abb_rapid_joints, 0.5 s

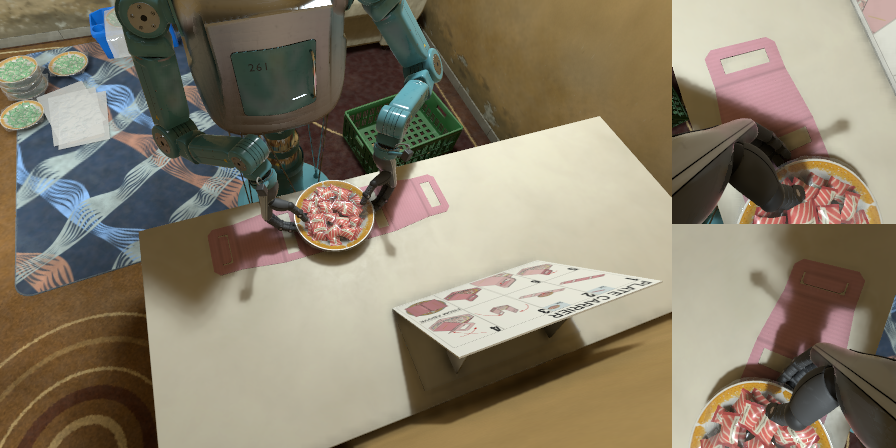R joints 16 11 -35 118 13 -92 151, 435 -41 43, 46 73 -50, 0 -57 -82, 26, tips 15 27 124, 21 68 125, 4 68 125. L joints 18 39 -34 123 34 -80 156, 435 154 41, 45 -73 -51, 0 -58 82, 40, tips 15 -19 124, 21 -75 126, 4 -73 125. Torso joints 310. Base. Camera 854 -124 852, -42 19 -89, 32 95 5
T_ROB_R: MoveAbsJ [15.8,11.2,-34.7,118.1,12.6,-92.2,150.8], vmax, fine, tool0;
T_ROB_R: g_MoveTo 25.6;
T_ROB_R: Set_thumb [15.4,27.2,124.1];
T_ROB_R: Set_index [20.7,67.8,125.5];
T_ROB_R: Set_middle [3.9,67.7,125.1];
T_ROB_L: MoveAbsJ [17.7,39.3,-33.9,122.9,33.8,-79.8,156.3], vmax, fine, tool0;
T_ROB_L: g_MoveTo 39.7;
T_ROB_L: Set_thumb [15.1,-19.1,124.1];
T_ROB_L: Set_index [21.5,-74.8,125.7];
T_ROB_L: Set_middle [3.9,-72.8,125.3];
Set_torso [310.3];
Set_base [0.0,0.0,0.0];

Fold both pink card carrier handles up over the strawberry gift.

T_ROB_R: MoveAbsJ [14.5,14.3,-31.2,120.6,15.7,-92.4,149.0], vmax, fine, tool0;
T_ROB_R: g_MoveTo 25.7;
T_ROB_R: Set_thumb [15.6,27.0,124.1];
T_ROB_R: Set_index [20.7,66.8,125.5];
T_ROB_R: Set_middle [3.9,68.1,125.2];
T_ROB_L: MoveAbsJ [16.0,43.3,-30.7,123.3,37.7,-77.6,154.1], vmax, fine, tool0;
T_ROB_L: g_MoveTo 41.3;
T_ROB_L: Set_thumb [15.2,-18.5,124.1];
T_ROB_L: Set_index [21.4,-75.0,125.7];
T_ROB_L: Set_middle [3.9,-76.4,125.1];
